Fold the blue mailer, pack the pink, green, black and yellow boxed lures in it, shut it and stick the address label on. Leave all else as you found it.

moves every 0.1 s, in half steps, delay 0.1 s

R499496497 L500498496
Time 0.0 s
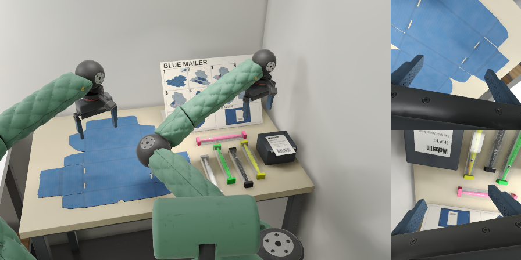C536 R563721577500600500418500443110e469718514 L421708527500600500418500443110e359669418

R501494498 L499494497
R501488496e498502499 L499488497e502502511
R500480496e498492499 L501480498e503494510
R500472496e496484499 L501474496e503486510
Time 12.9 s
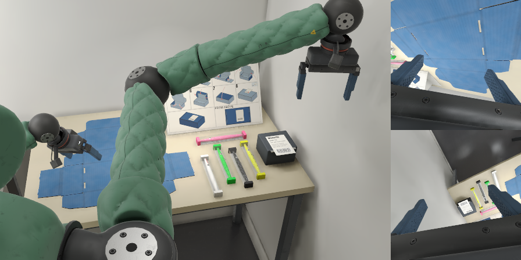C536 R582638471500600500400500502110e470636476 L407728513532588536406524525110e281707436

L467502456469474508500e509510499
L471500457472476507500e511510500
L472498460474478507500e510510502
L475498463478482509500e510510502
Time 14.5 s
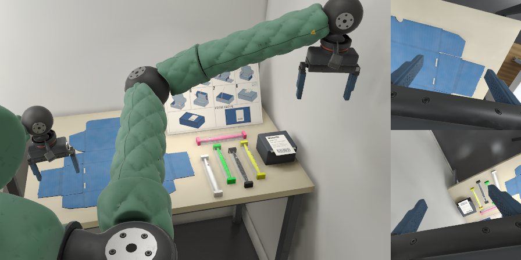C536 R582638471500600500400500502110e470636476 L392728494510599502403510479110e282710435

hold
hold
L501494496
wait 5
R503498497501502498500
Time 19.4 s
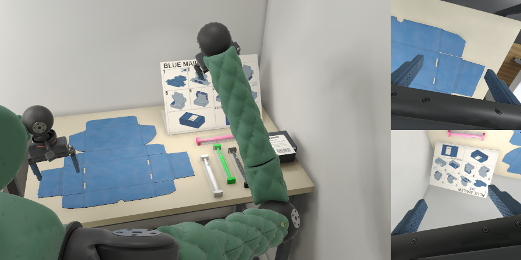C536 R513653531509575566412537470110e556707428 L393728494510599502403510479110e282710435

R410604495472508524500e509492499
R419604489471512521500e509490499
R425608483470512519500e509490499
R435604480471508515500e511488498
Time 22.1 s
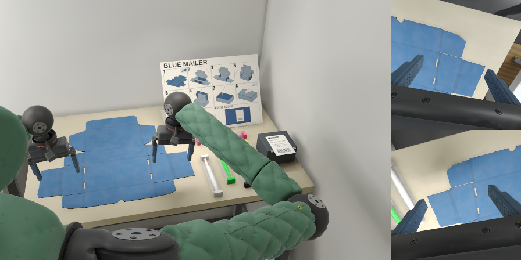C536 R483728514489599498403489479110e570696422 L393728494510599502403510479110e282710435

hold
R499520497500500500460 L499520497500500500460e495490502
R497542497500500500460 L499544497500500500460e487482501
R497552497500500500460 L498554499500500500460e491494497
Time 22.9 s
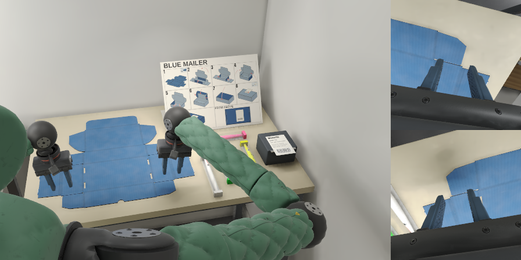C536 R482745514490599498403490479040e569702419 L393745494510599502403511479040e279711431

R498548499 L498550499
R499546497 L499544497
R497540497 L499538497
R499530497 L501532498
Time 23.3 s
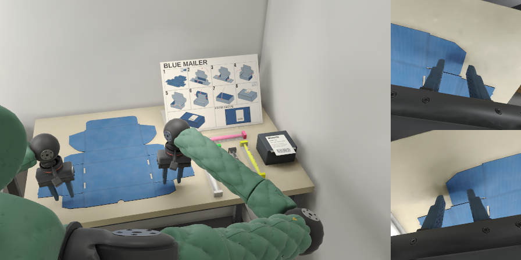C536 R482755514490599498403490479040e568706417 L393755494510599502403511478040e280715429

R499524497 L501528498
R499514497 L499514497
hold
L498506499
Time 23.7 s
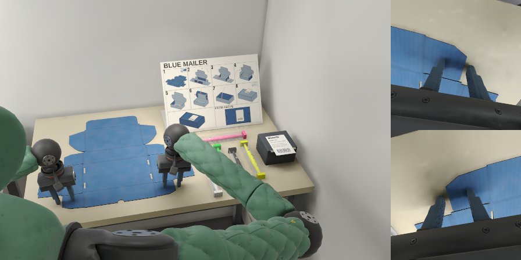C536 R482758514490600498403490479040e567707417 L393758494510599502403510479039e280716428

hold
R498504499499500502500
R492502497 L503504499
R489502496 L508502501
R483500494 L512500502
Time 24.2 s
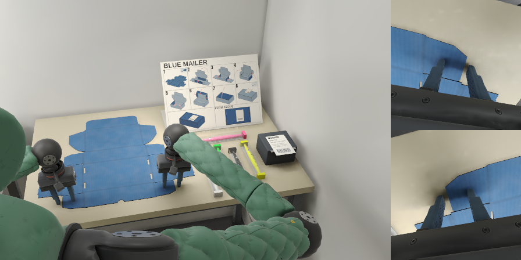C536 R482758514491600498403491479041e567707417 L393758494509600502403509479040e281716429

R481496493 L516498502
R485490494 L511490500
R492482497 L507482498
R491472495 L507472498
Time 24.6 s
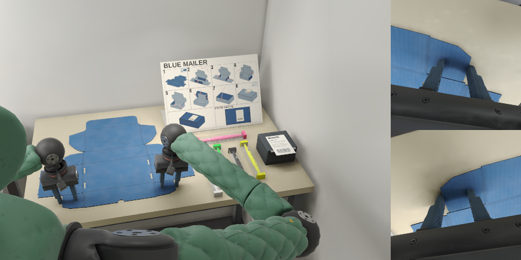C536 R480757514491600498403491479042e566707418 L395757495509600502403509478041e282716430

R491470495 L507472498
R497486497 L499486497e500492506
R506506500 L489506496
R508520501 L489520496
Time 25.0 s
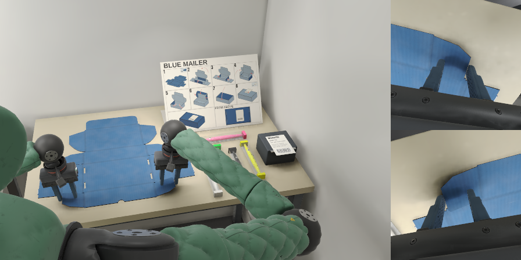C536 R480755514490599498403490479040e567706418 L394755495510599502403510479040e281715430

R506522500 L494524498
R499514497 L501514498
R494502498 L504502500
R489500496 L506500500
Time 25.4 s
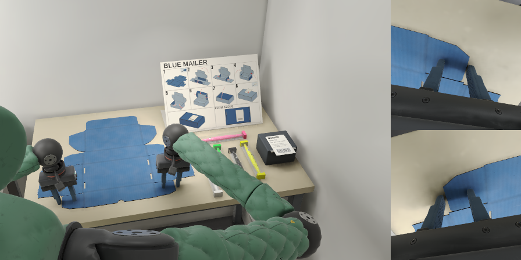C536 R481758514490599498403490479041e567707417 L394758495510599502403510479040e281716429

R487496495 L511498500
R491490497 L506492500
R492482497 L506482500
R487466495500500506500 L509466499502500494500
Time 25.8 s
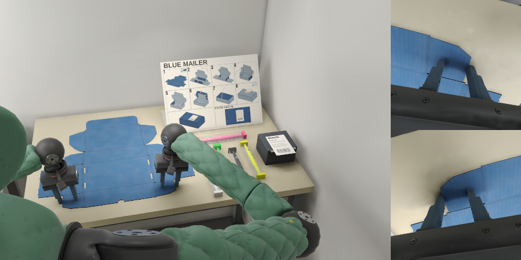C536 R480757514491600498403490479042e566707418 L395757495509600502403510478041e282716430

R481452493498500510500 L515452499503500491500
R472448490496498518500 L525448503504500482500
R464450489494498523500e492500510 L535450504505500476500
R445456486496500522500 L550456508505500476500
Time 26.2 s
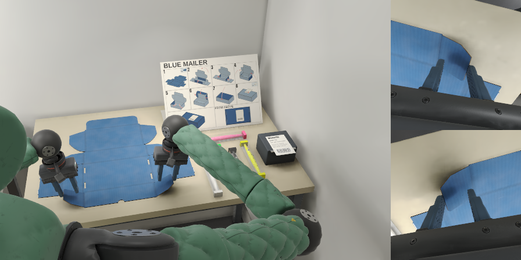C536 R476746513481598496404480479042e567705418 L399747496519598504404519478041e281715430

R430464483496500518500 L568464512505500481500
R420484481496498518500 L580482514504500482500
R418508480496498518500 L582506515502502484500
R421532482495500519500 L578532514503502480500e547536505
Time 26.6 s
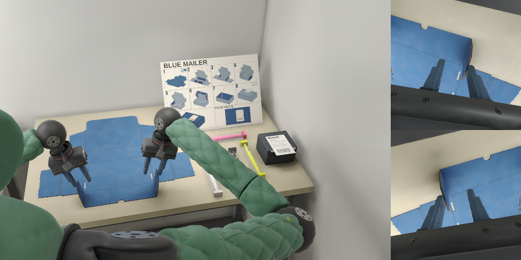C536 R462739509471595494407470479039e562708422 L413739499530595507407530480039e291717435

R429554485494500523500 L570556513504500478500e536544488
R447576487494500523500 L550576508504500478500
R461558490496500522500 L537560505506500479500
R481528489500500513500 L516528497505500487500
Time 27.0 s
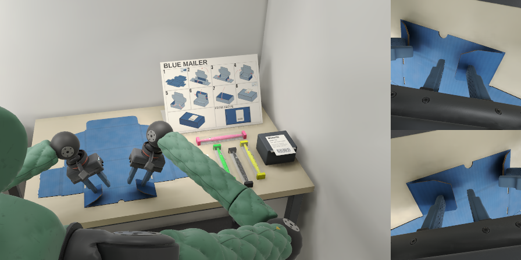C536 R450753508456589489413455481041e557718418 L425753502544590509413544481040e296726431

R493498491 L503498492
R504462495503500492500 L492462493500500506500
R519428507504500484500 L477428498496500516500
R537408522507500475500 L457408506494500523500
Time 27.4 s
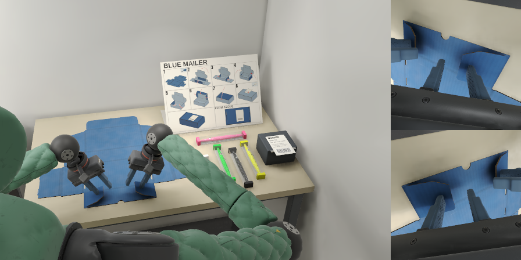C536 R451745508460591491411459480041e558715420 L424746501540591509411541481040e296723434

R547418534507500470500 L438418511493500530500
R551448559505500474500 L422448531494500528500
R551482583504500478500 L415480552494500521500e480450525
R543506597502500482500 L413508568496500516500
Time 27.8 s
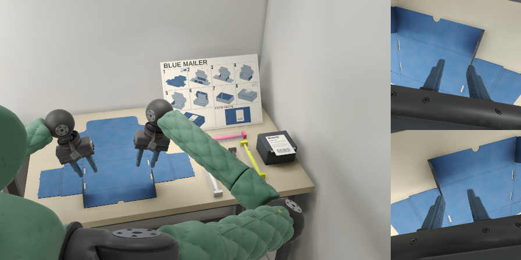C536 R462735520478597495405477479040e557704430 L409735508522597505405523479040e292711441

R536518600503500486500 L419520575497500514500
R524532598503500491500e447484553 L431532577498500510500
R517540598503500492500e439486554 L441538580500500506500
R511542598504500495500 L446542583500500506500
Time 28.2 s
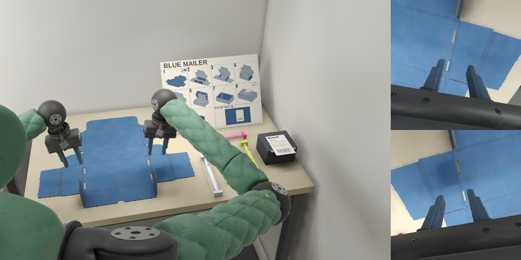C536 R468742542485599496404485479040e548700440 L393742526515599503403515479040e290706443

R510544595504500495500 L449542581500498506500
R509540584502500494500 L454536573
R506532570502500494500 L461532560500500504500
R505522551 L473522543
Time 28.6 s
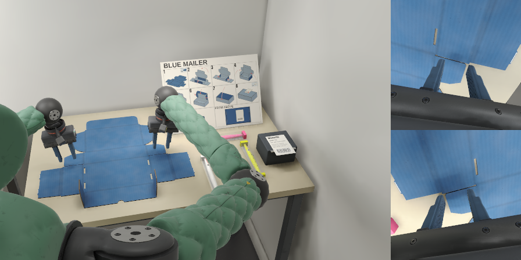C536 R470750561489599496403488478040e535698449 L383751542511599502403511478040e293705446

R503514531503500497500 L484512526
R501506513 L491502512
R501500503
hold
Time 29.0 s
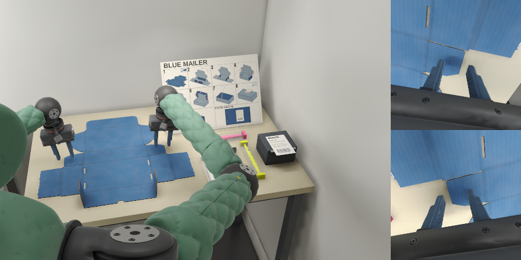C536 R471753566490599497403490478040e531697452 L381753546511599502403511478040e294705447

L501498498
hold
hold
hold
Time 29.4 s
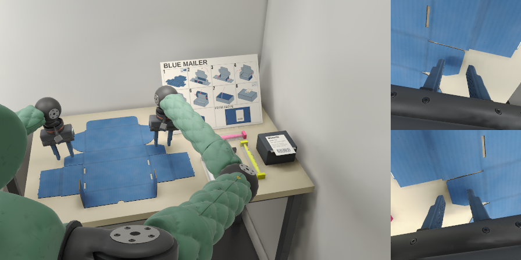C536 R471753566490599497403490478040e531697452 L381753546511599502403511478040e294705447

R501498496
hold
hold
hold
R499510497 L503510497e518502509
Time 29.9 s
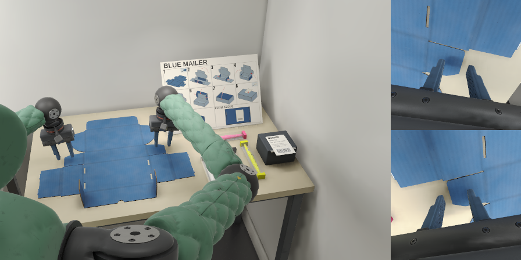C536 R471753566490599497403490478040e531697452 L381753546511599502403511478040e294705447

R500520496 L508522496e521504508
R500524496 L507524498
R497518497 L505518498
R493508495 L507510498
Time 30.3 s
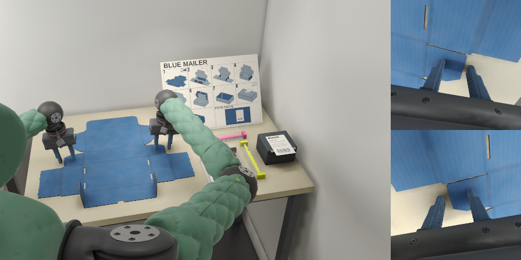C536 R471758566490599497403490478041e530699451 L382758546511599502403511478040e295706446

R489498494 L511500500
R487500495 L513500500
R489498496 L513498500
R492490497 L510490502
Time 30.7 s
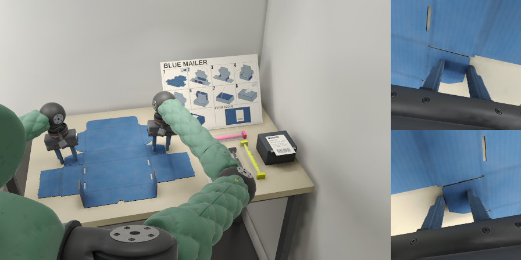C536 R469758565491600498403490478041e529699451 L384758546510599502403510478041e297706447

R494482498 L508482501
R491474495 L509472499
R491472495 L508470496
R499484497501500503500 L500486496
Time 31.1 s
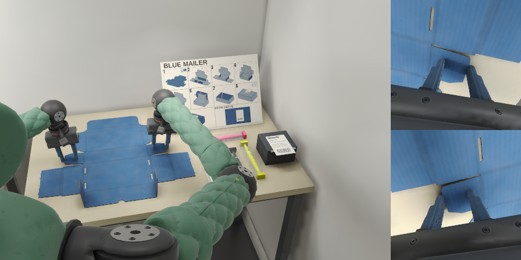C536 R469754565491600498403491478041e530698451 L384754546510600502403510478040e297705448

R506504500 L491506495
R508520501 L491520497
R504524500 L496524500
R501514498e479500511 L503514499
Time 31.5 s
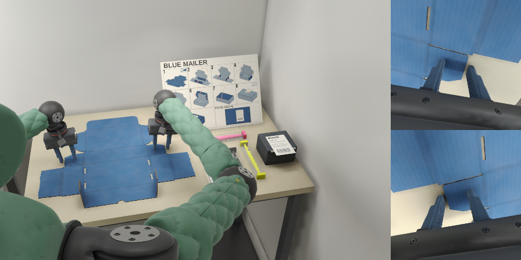C536 R470758565490599498403490478040e530700451 L383758546511599502403511478040e296706447

R497500497 L505500498
R493500495 L509500499
R489498494 L511498500
R491492495 L509492499
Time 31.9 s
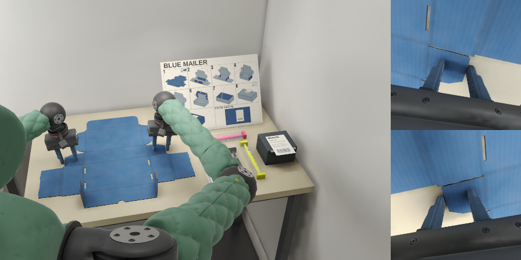C536 R469758565491600498403491478041e530699451 L384758546510600502403510478041e297707447

R492482497 L507482498
R489464496498500506500 L511464500502500494500
R481450493498500510500 L517450500503500491500
R472444490498500518500 L525444501504502482500e509492510
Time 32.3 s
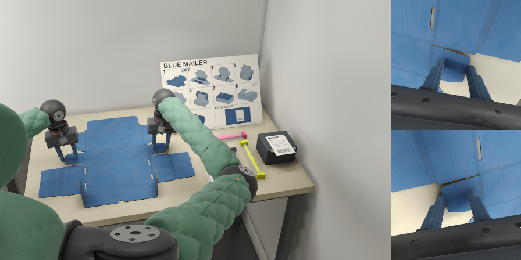C536 R468752565488599497403488479042e531698451 L385753547512599503403512478041e296705448

R464448489495500524500 L537448505505502476500
R447456487494500523500 L552456509504500478500
R432464483495498519500 L568464512504500482500
R418484480496498518500 L582482515504500482500
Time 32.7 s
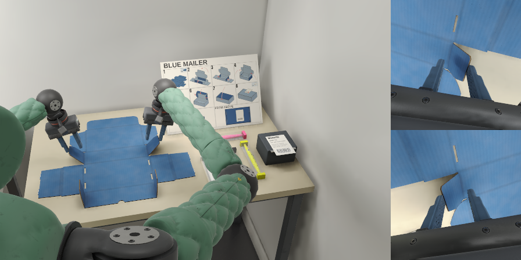C536 R459741563475597495406475479041e529698452 L394741548524597506405525479040e299704450

R415506482496500518500 L584506516502500482500
R421534482495500519500e456530505 L580532514503500480500
R431556485494500521500 L572556514504500478500
R453574489494500521500 L550576508503500480500
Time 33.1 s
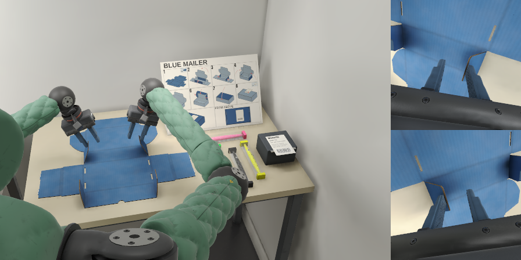C536 R443745559464593492409463480040e522703452 L410745552537593508410538480040e309710451

R461556490496500522500 L537558505506500479500
R481526489 L517526495e514520490
R494496487 L503498491
R505466491502500494500 L495464490500500506500
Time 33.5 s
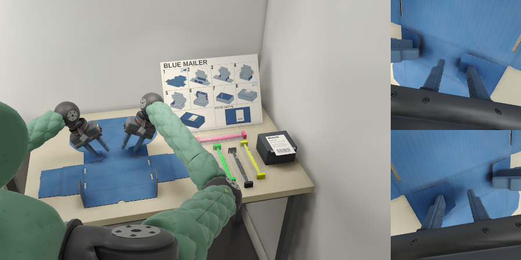C536 R438753558455589490413454481041e520709450 L414753553545589510413546481040e310715448

R522430499503500486500 L484430492497500514500
R539412499504500478500 L468412484494500523500
R555418490506500472500 L454418468493500530500
R569446468505500474500 L449446443495500526500
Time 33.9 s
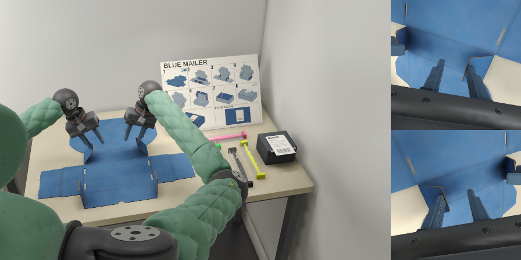C536 R446738558469595493407469480040e527700452 L408738549531595507407531480040e306706453

R581476449506500479500e561482480 L447476419494500521500e454484487
R587504443504500482500e567494467 L439504410496500518500e444496473
R591516448503500486500 L435516416497500514500
R593532466499500491500 L427534431496500511500
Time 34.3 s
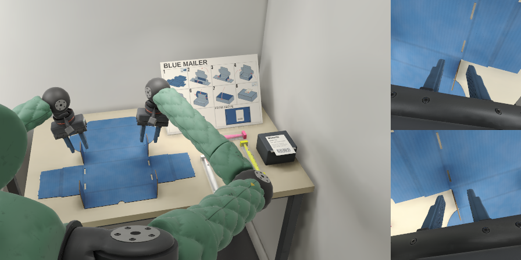C536 R464736547483598497404482479040e544698444 L396736532518598505404518479040e292704446

R595542484500500494500 L418544444495500507500
R595548492500500494500 L414548451496500505500
R592546493500500494500 L415548454498500506500
R583538494502500494500 L423540459498500506500
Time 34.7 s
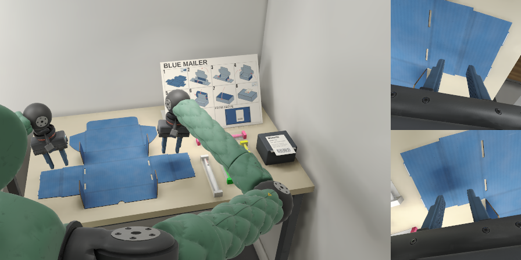C536 R485746545487599497403487479040e554700435 L378747521513599503403513478040e278706434

R570532494501500496500 L436532466499500504500
R551522495501500496500 L454524475499500504500
R533514497e499498502 L470516483
R518508498e495496507 L484508490
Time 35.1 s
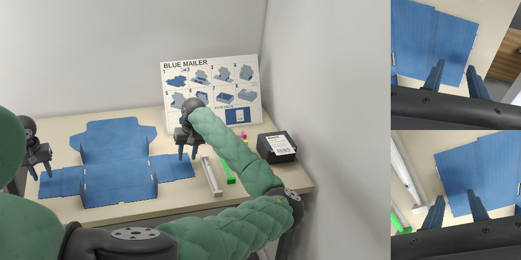C536 R497752544490599498403489479040e559700431 L368752516510599502403511478040e270706427

hold
hold
hold
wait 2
R499494497
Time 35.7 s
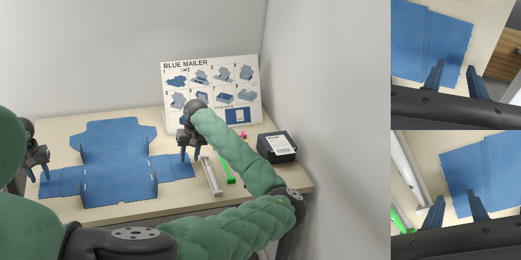C536 R497753544490599498403490479040e560699431 L367753515510599502403511478040e270706426

hold
hold
hold
R498510495 L501510496e508502507
R496524492 L503522492
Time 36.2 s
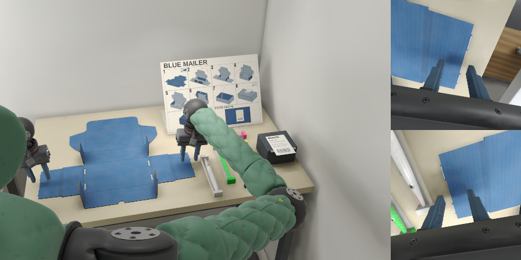C536 R497753544490599498403490479040e559700431 L367753515510599502403511478040e270706427

R496528492 L502524494
R498522495 L503520497
R492510497 L507510498
R489500496 L511502500
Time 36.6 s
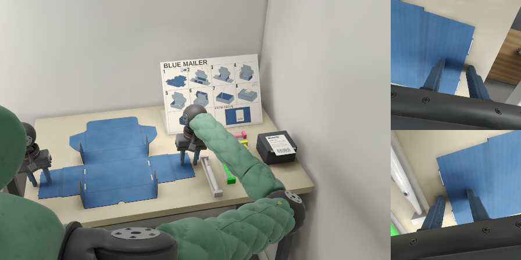C536 R497758543490599498403490479041e559702430 L368758515510599502403510478040e271707426

R487500495 L513500500
R487498495 L512498502
R489494496 L508494501
R492490497 L504488500
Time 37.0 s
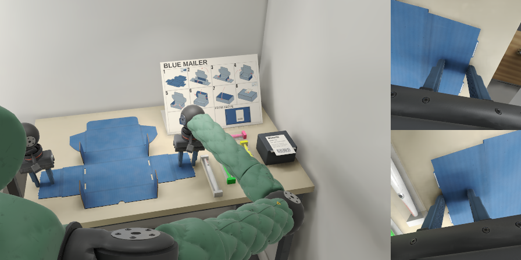C536 R495758543491600498403490479042e558702430 L370758515510600502403510478041e272708427

R492482497 L505482498
R492480497 L505480498
R499490497 L497490497
R505502498 L491502497
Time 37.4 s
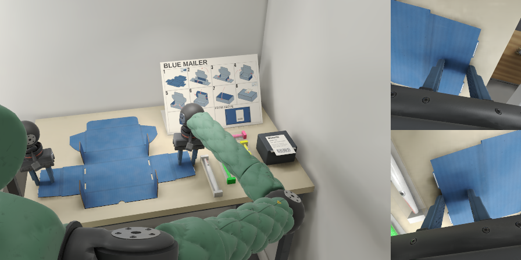C536 R495756543491600498403490479041e559701431 L370756515509600502403510478040e272707428

R507512498 L491512497
R504514500 L494514498
R498508499 L501510498
R496502499 L504502500
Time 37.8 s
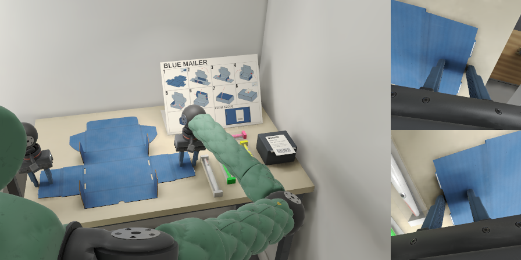C536 R496758543490599498403490479040e558702430 L368758515510599502403510478040e271708426

R491500497 L509500499
R488498498 L513498500
R491492497 L508492501
R492482497 L506482500
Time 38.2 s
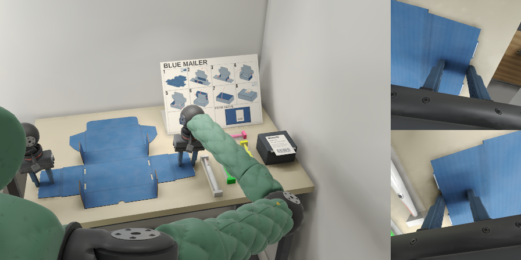C536 R495758543491600498403490479041e558702430 L370758515510600502403510478041e272708427

R489464496500498506500 L509464499502502494500
R483450494498498510500 L513452499504500489500
R476448491497500514500 L521448501503500486500
R469458491498500512500 L528454504502500488500
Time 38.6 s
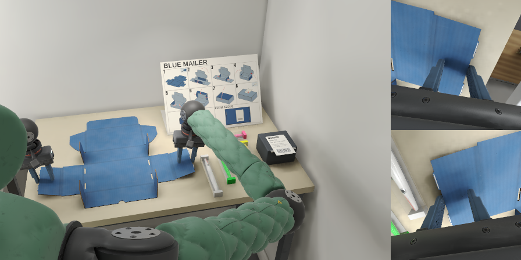C536 R493751542487599497403487479042e559700431 L371751515513599503403514478041e271707428

R465474491501500496500 L537470505499500504500
R461490490504500478500 L538488507496500522500
R463506491506500466500e465488536 L536506507494502534500e573488569
R472516494508500460500 L528516504492500540500e575486568
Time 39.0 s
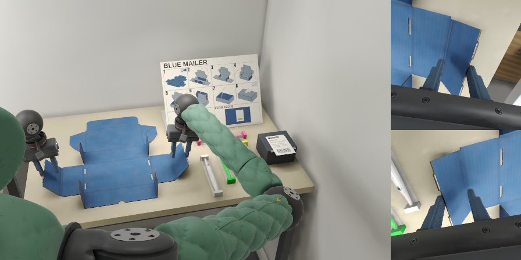C536 R487746541495600499402495479041e556698435 L377746517505600501403505478040e280705437

R479524494509500459500 L523522502491500541500e573478567
R479526492510500461500 L519524501491500541500e568460570
R486524493509500465500 L511522500493500538500e559450564
R489520494507500469500 L507518498493500531500e552452555
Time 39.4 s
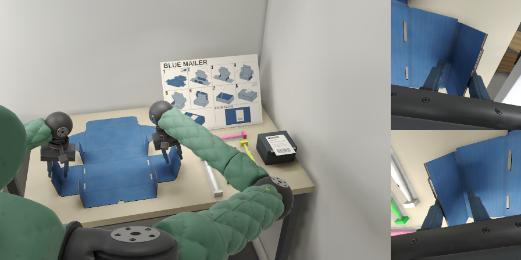C536 R483752540525597505405525479041e550697440 L382752518475597494406474479040e292697450

R493514495505500476500 L505514498496500522500e544466542
R493510495504500484500 L504508500497500514500e536480528
R497504497503500491500 L501504498497500508500e524492515
R499500497501500496500
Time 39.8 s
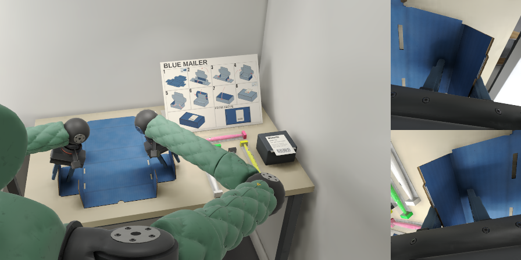C536 R482755540539592509410540480041e547697442 L383755518461592491411460480040e298691456

R499498497
hold
R499498497500500500460 L499498497500500500460
R497500501 L500500500e512494509
R497502503 L499502502e510486512
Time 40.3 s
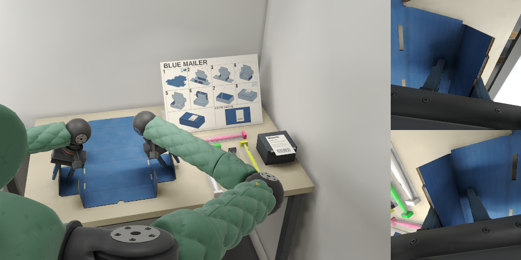C536 R482755540540591509411541480041e546697443 L383755518460591491411459480040e298690456

R497506503 L497506501e510486512
R498506499 L497506501e511486510
R501504498 L498506499e511486510
L499504497e510482512
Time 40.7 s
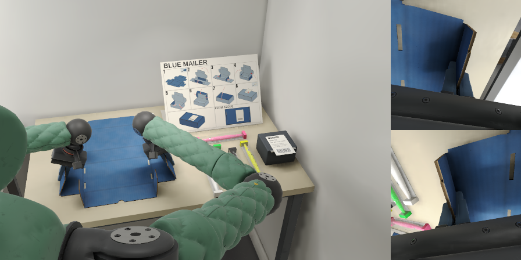C536 R481756541540591509411541480002e546697443 L383756519460591491411459480002e298686458

R497486497499498504500 L503486499501500496500e504474512
R492466497499500508500 L506466500503500492500e499476508
R485450494499500508500 L513452500503500491500e500482506
R477448492499500508500 L522450499502500490500e507486509
